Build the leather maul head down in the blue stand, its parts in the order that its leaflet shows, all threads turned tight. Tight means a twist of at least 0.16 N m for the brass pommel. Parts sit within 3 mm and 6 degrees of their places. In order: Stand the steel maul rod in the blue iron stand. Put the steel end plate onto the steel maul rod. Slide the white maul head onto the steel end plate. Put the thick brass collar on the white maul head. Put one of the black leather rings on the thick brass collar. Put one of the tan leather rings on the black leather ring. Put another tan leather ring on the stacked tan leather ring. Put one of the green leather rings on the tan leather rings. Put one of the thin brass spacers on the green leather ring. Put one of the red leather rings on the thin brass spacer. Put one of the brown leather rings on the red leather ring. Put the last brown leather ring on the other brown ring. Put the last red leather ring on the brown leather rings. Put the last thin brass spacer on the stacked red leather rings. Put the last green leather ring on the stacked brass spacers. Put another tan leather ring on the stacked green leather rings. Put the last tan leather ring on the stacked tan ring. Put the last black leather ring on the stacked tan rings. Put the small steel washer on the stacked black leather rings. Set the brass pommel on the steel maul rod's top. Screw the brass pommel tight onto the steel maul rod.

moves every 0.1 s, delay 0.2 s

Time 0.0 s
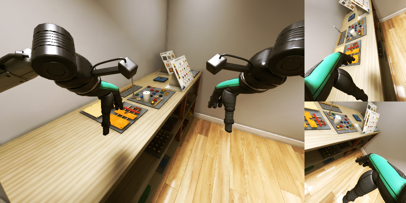C530 R549554325500600500507500600096t515488623i521606624m504606625r487607622l472604602e615542261 L469555324501600500492500400096t515512623i521394624m504394625r487393622l472396602e389537279

hold
Lm500502500
Li498500500m500519499r500511501l500502501
Li496500500m500544485r500542494l502524507
Li495500500m502554462r502563467l506554496
Lm502540457r503550448l507560468
Li498500500m502517470l505537455
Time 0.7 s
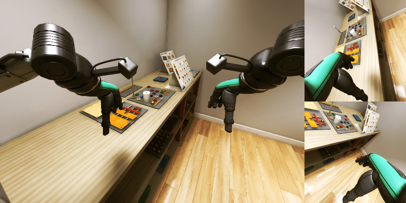C530 R549554325500600500507500600096t515488623i521606624m504606625r487607622l472604602e615542261 L469555324500600500492500400080t515512623i517394624m504440608r488439612l474425609e389537279

Ll501510466
Lm500501494l500500486
Li500501500m500500495r500499495l500499494
R507500497500501500500 Lt500494501i500506501
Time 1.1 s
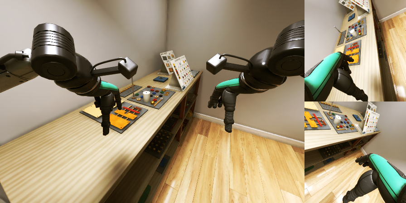C530 R549554325500600500507500600096t515488623i521606624m504606625r487607622l472604602e615542261 L469555324500600500492500400071t515512623i515395624m506457578r490461571l478462564e389537279

R518500492500502500500 Lt500489501i500511501
R529499487500503500500 Lt500488501i500514501
R535499484500504500500 Lt500487500i500514500
R538499484500505500500 Lt500488500i500513500
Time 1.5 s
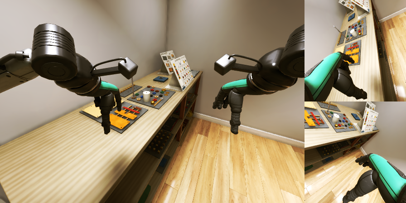C530 R556554322500600500509500600096t515488623i521606624m504606625r487607622l472604602e618542254 L469555324501600500492500400055t515502624i515407625m506457574r490460566l479461560e389537279

R538500484500505500500 Lt500487500i500513500
R538500484499505500500 Lt500487500i500506500
R538499483499505500500 Li500505500
R538499484500505500500 Lt500498500i500504500
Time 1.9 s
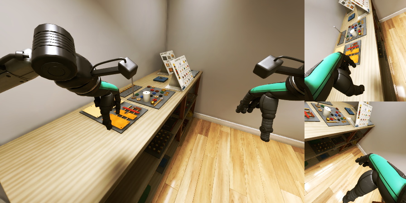C530 R572554315500600500516500599096t515488623i521606624m504606625r487607622l472604602e624540236 L469555324501600500492500400032t515486624i515422625m506457574r490460566l479461560e389537279

R538499484500505499500 Lt500498500
R538500483500505499500 Lt500498500i500504500
R538500483500504500500 Lt501488498i501511498m500500498r500500498l500500498
R539500484500504500500 Lt500497500i500503500m500499500r500500499l500500499
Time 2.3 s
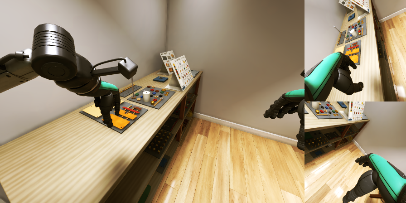C530 R586554309500600500523500597096t515488623i521606624m504606625r487607622l472604602e626538222 L469555324501600500492500400026t515482624i516426625m506457574r490460566l479461560e389537279

R539499484500505500500e493495466 Lt499502500i499496500m500500501r500500501
R535499485499505500500e494498472 Lt499505501r500500501l500500501
R530500487499504500500e494498477
R521500491500503500500e495498485
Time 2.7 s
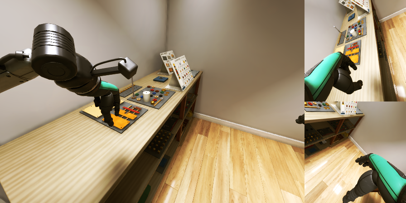C530 R602554302500600500529500596096t515488623i521606624m504606625r487607622l472604602e624534205 L469555324501600500492500400022t515479624i515428625m506457574r490460566l478461559e389537279

hold
hold
hold
hold
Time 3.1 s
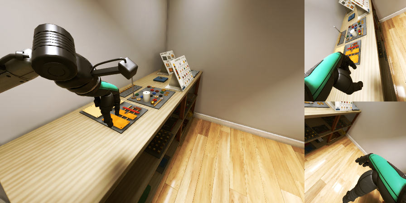C530 R609554299499600500533500595096t515488623i521606624m504606625r487607622l472604602e622534198 L469555324500600500492500400024t515481625i515425625m506457574r490460566l478461560e389537279

L500499500500499500500
L498499504500496499500
L494500512499491498500e500492499
L489500521499484496500e501488499
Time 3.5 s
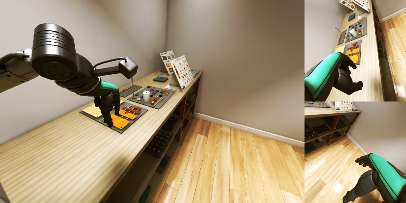C530 R609554299499600500532500595096t515488623i521606624m504606625r487607622l472604602e622534198 L469555324501600500493500400024t515481625i515425625m506457574r490460566l478461560e389537279

L483499528499477495500e500484498
L476499535500471494500e501482498
L467496540502466493500e500478496
L458494542505462493500e501478493
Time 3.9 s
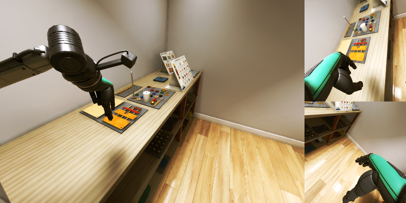C530 R609554300499600500532500595096t515488623i521606624m504606625r487607622l472604602e622534198 L462555336508600500526498403024t515481625i515425625m506457574r490460566l478461560e389531279

L448491543507460493500e500476492
L439487541510458493500e500477491
L433482536512458494500e499478489
L431480528513461495500e499481489
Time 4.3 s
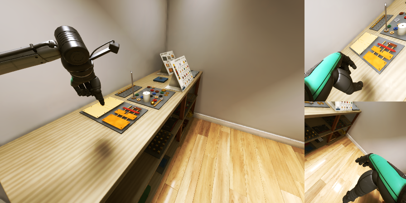C530 R609554300499600500533500595096t515488623i521606624m504606625r487607622l472604602e622534198 L442551355516598516574499433024t515481625i515425625m506457574r490460566l478461560e389521276

L433479520514465496500e498483488
L440481513513470497500e499486490
L451483508511476498500e500488492
L466488504507483499500e500493495
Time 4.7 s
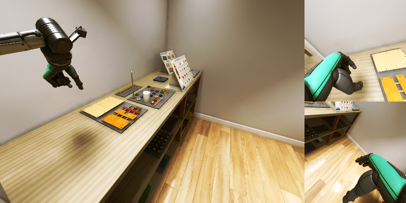C530 R609554299499600500533500595096t515488623i521606624m504606625r487607622l472604602e622534198 L417544365510592537596500474024t515481625i515425625m506457574r490460566l478461560e388516272

L483492502504491500500e500497498
L494497500e500498499
hold
L501500500
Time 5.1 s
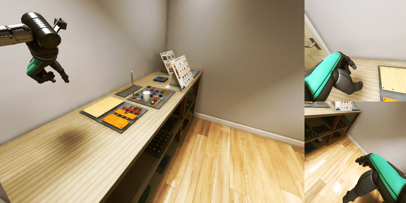C530 R609554299499600500532500595096t515488623i521606624m504606625r487607622l472604602e622534198 L404539367503588547600500494024t515481625i515425625m506457574r490460566l478461560e388512269

hold
B500498500
B499489500
B498476500
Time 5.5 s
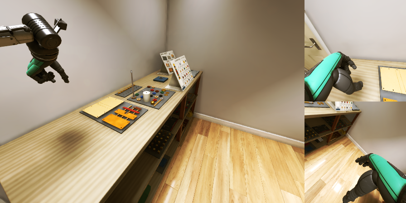C530 R609554299500600500532500595096t515488623i521606624m504606625r487607622l472604602e622534198 L404539367503588547600500494024t515481625i515425625m506457574r490460566l478461560e388512269

R505501499 B497464500
B496459500
B496462500
B497471500
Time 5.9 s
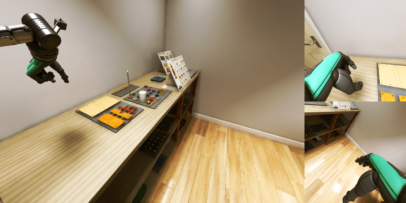C530 R609554299500600500532500595096t515488623i521606624m504606625r487607622l472604602e620534199 L404540367503588547600500494024t515481625i515425625m506457574r490460566l478461560e387512269

B499485500
B501496500
B503499502
B506495504
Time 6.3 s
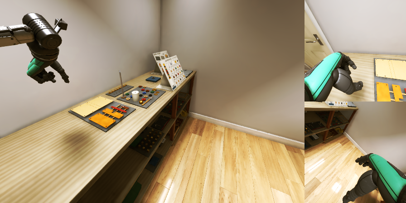C529 R609554299499600500533500595096t515488623i521606624m504606625r487607622l472604602e621534198 L404539367502588547600501494024t515481625i515425625m506457574r490460566l478461560e387512270

B509489506
B511485508
B513482510
B516480512
